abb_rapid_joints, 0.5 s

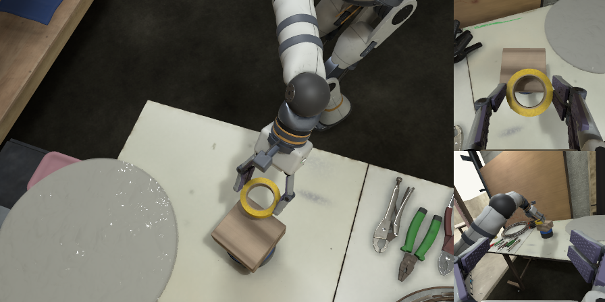R joints 144 59 96 144 63 17 74, 325 27 340, 30 95 -7, 90 -31 -30, 120. L joints 152 -3 -75 79 -99 62 -51, 539 530 190, 49 24 -84, 44 -90 0, 75. Torso joints 318. Camera 630 749 921, -9 -41 -91, -91 41 -10
T_ROB_R: MoveAbsJ [144.0,59.3,96.2,143.7,63.2,17.2,73.7], vmax, fine, tool0;
T_ROB_R: g_MoveTo 120.0;
T_ROB_L: MoveAbsJ [151.8,-3.4,-74.6,78.9,-99.1,61.9,-50.6], vmax, fine, tool0;
T_ROB_L: g_MoveTo 74.6;
Set_torso [318.5];

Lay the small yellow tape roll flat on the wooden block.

T_ROB_R: MoveAbsJ [144.1,59.3,96.1,143.6,63.3,17.0,73.5], vmax, fine, tool0;
T_ROB_L: MoveAbsJ [145.2,7.2,-75.3,57.4,-100.0,61.6,-39.0], vmax, fine, tool0;
T_ROB_L: g_MoveTo 64.0;
